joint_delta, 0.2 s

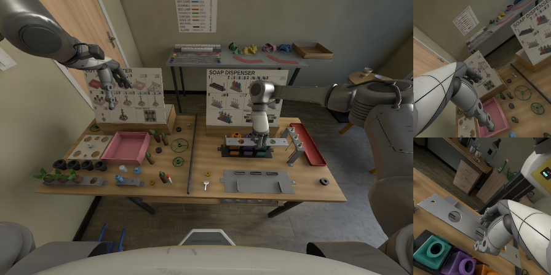R joints 76 51 -91 74 -62 98 35, 542 -239 167, -2 1 -100, -100 3 2, 40, tips 14 22 134, 26 78 135, 7 79 135, -11 47 60. L joints 61 80 -30 118 -103 89 -130, 538 285 425, 0 0 -100, -100 0 0, 104, tips 9 10 133, 25 -112 135, 6 -113 135, -11 -113 131. Torso joints 793. Base. Head 0 50. Camera 133 1 687, 64 0 -77, 0 -100 0

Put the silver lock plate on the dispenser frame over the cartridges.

R517442496372497538442485t502528493i498487497m499486496r500499500 L500500500500501500500500 B500500500 E500500
